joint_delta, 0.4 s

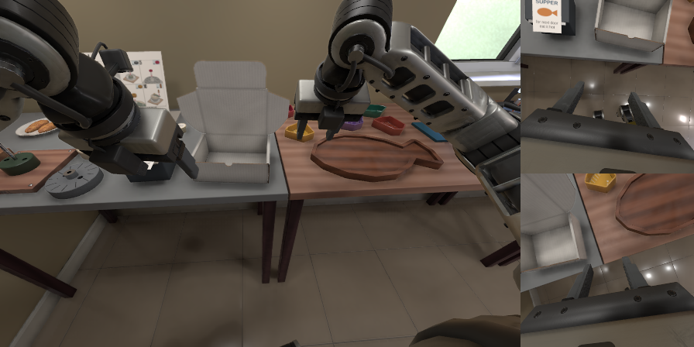R joints 75 51 -51 123 -112 115 77, 437 -241 199, 42 -15 -89, -34 -94 0, 53. L joints 84 28 -60 122 -104 107 64, 396 57 203, 38 -16 -91, -37 -93 0, 80. Torso joints 391. Base. Camera 120 -24 411, 71 -21 -67, -28 -96 0

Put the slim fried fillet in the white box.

R558498450479537496534500 L501500502499502501499500 T499
